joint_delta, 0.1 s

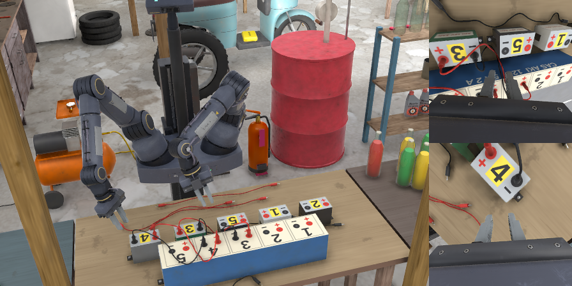R joints 19 28 -6 102 4 42 -79, 455 -319 121, 12 29 -95, 78 -62 -9, 28. L joints -26 53 17 79 -54 76 56, 518 -8 201, 22 31 -93, 8 94 33, 19. Torso joints 548. Base. Camera 1856 -227 1282, -83 16 -53, 22 97 -5

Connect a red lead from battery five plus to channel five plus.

R441502450518442499587500 L514481515543520527426500 B500500500
